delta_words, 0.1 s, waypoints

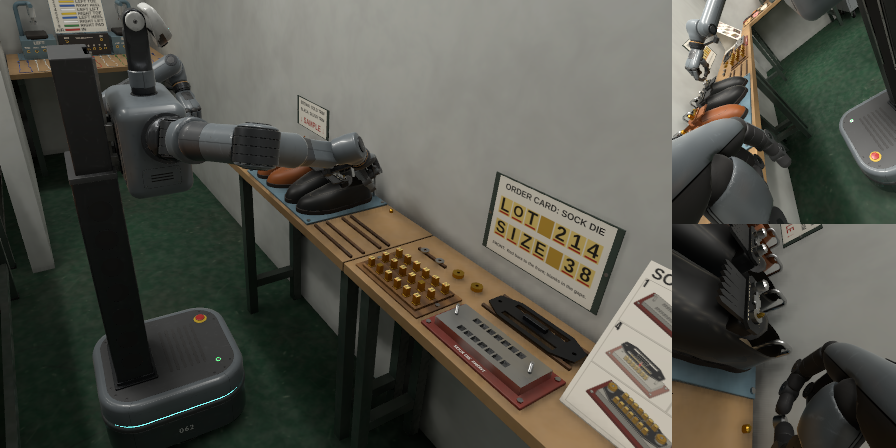R 133 619 1381, 49 87 9, 4 -13 99, 1, tips 17 32 108, 25 54 110, 6 45 65, -14 43 58. L -528 609 1832, 2 100 1, -64 0 77, 45, tips 17 -4 124, 27 -88 125, 6 -44 75, -13 -40 66. Base. Camera 1485, 2 48 88, 100 -3 0

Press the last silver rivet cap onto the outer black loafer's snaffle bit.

R left 39 up 24 away 33 cw 11 close 1t501504498i500495497m500500500r500499501 L down 1 tipaway 0 close 1t500500500i500500500m500500500r500500500 B500500500
